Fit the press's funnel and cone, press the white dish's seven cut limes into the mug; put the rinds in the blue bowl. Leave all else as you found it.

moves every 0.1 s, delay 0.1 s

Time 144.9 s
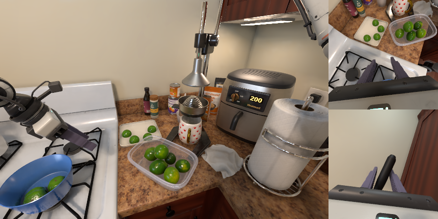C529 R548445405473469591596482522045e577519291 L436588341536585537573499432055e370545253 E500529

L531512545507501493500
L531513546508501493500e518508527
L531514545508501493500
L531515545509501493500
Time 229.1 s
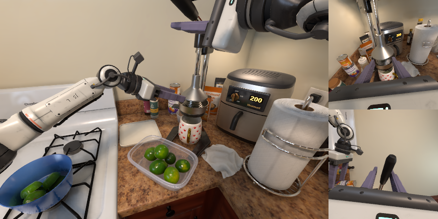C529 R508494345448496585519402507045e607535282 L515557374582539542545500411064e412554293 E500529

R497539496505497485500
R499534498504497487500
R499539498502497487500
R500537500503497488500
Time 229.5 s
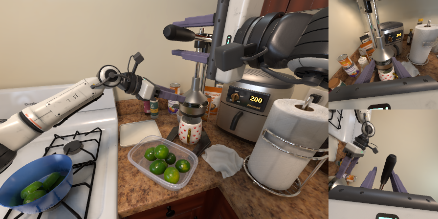C529 R508507343444500583497400498048e612540278 L515557374582539542545500411064e413554293 E500529

R501536501503497488500
R501537502502498488500
R501535503502498489500
R501530502e505503494
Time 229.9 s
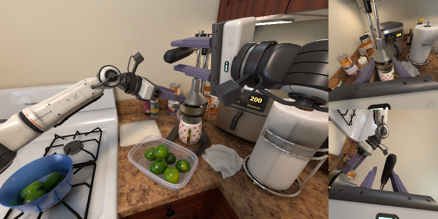C529 R508515344442502582483402490050e616543276 L515557374582539542545500411064e413554293 E500529

R500531502497499495500
hold
hold
hold
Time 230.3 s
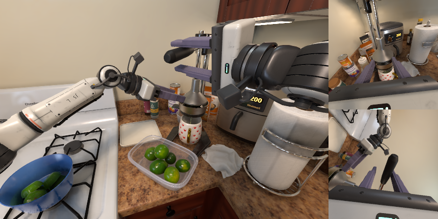C529 R508515344442502581480403487052e617541275 L515557374582539542545500411064e413554293 E500529

hold
hold
hold
hold
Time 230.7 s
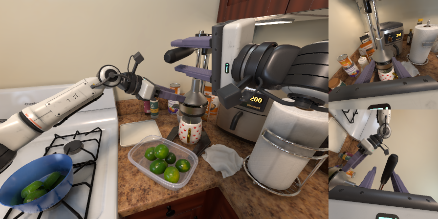C529 R508515344442502581480403488052e617541275 L515557374582539542545500411064e413554293 E500529

hold
hold
R499521500495500500500
R498510499492501505500
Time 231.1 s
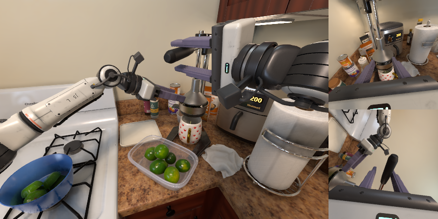C529 R508515344442502581480403488052e617541275 L515557374582539542545500411064e413554293 E500529

R498495499492502510500
R498478500493503513500
R499463502494504515500
R500458505494504516500
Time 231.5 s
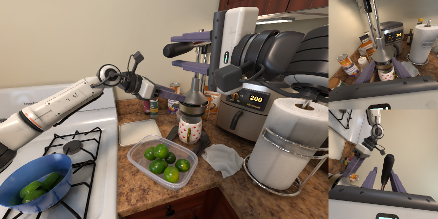C529 R507510343444503583495400500045e613540278 L515556374582539542545500411064e412553293 E500529

R501459507494503517500
R503460510494502517500e488487507
R505461512494502517500
R507461515494503518500
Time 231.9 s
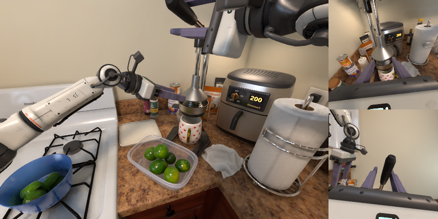C529 R508493345448497585520402509045e607534282 L515557374582539542545500411064e412554293 E500529

R509462517495503518500
R511464519495502518500
R513464522495502518500
R515465524495502518500
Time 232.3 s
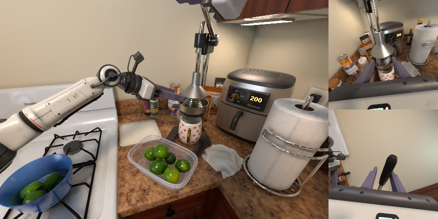C529 R512476352453491588545412516045e601530285 L515557374582539542545500411064e412554293 E500529

R516466526496501518500
R518467529496501518500
R521469532497501519500
R523471534497501519500
